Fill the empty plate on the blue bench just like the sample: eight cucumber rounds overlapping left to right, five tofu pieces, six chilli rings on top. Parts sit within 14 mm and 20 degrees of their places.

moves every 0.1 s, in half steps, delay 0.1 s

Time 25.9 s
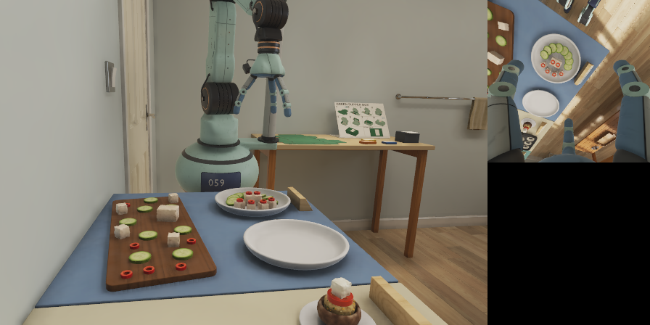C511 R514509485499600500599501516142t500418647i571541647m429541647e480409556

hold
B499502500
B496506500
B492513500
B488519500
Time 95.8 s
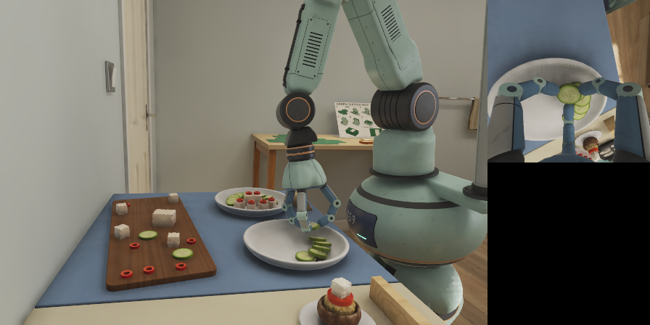C511 R536568418518598487561479424033t500476632i522512632m479512632e551425441

R500510500
R500506500
R500504500
hold
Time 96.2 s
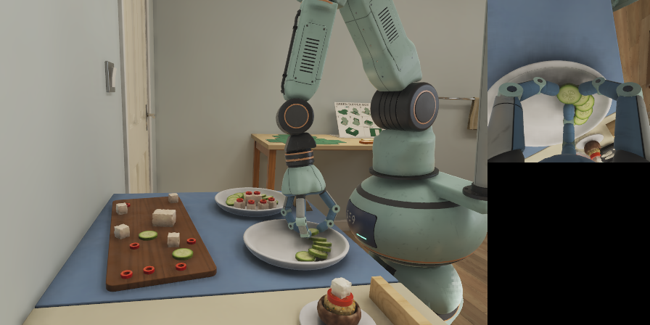C511 R536571418517598487561479424033t500476632i522512632m479512632e548426440

hold
hold
Rt500501500i498499499m501499499
Rt500499500i499500500m501500500
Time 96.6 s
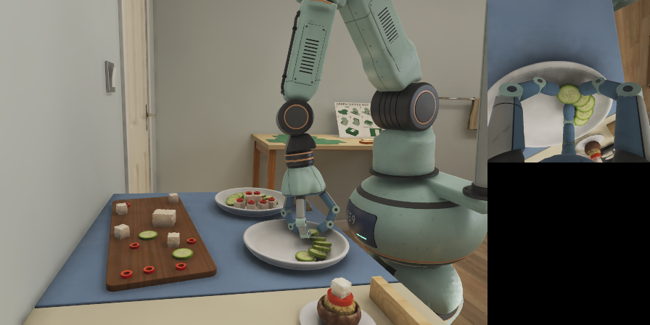C511 R536571418517598487561479424033t500476632i522512632m479512632e548427440

Rt500498500i502501500m498501500
Rt500497500i503502500m498501500
Rm498501500
Ri501500500m498501500
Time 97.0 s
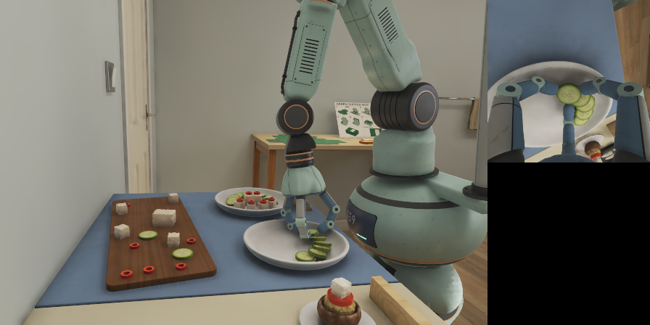C511 R536571418517598487561479424036t500474632i523513632m478513632e548427440

Rt500499500i500500501
hold
R500494500
R500482500
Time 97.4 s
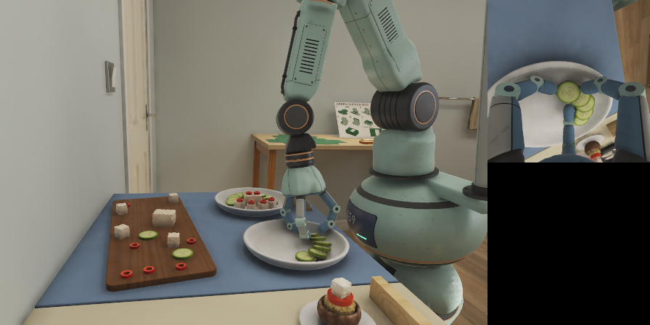C511 R536571418517598487561479424039t500472632i524514633m476514632e548427440

R489470498
R471462498
R444466497500502502500
R417478494503504504500
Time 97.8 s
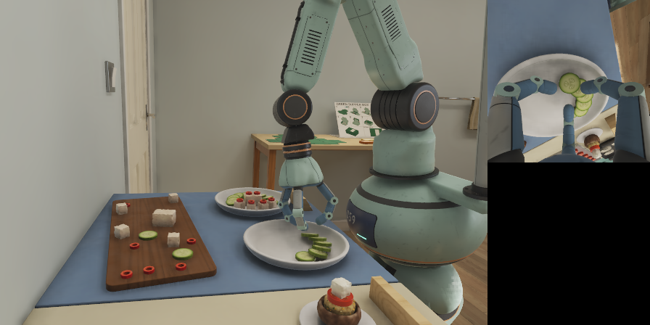C511 R532564417517598487561479423040t500472632i524514633m476514632e552423443

R400488492505508503500
R398496490505510505500
R398500490506510507500
R398500492506510507500
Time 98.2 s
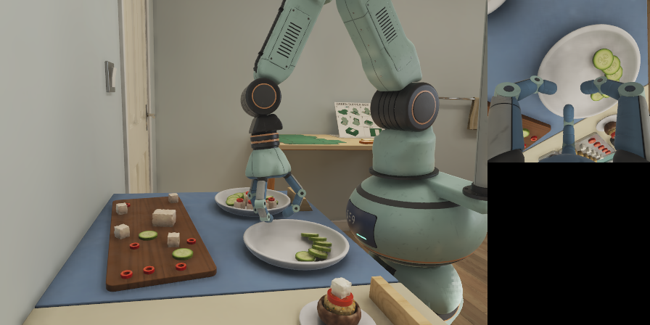C511 R513562416514598489557483420040t500472632i524514633m476514632e547427443

R398500492505510505500
R396500490506510507500
R398500492506510507500
R398498492506510507500
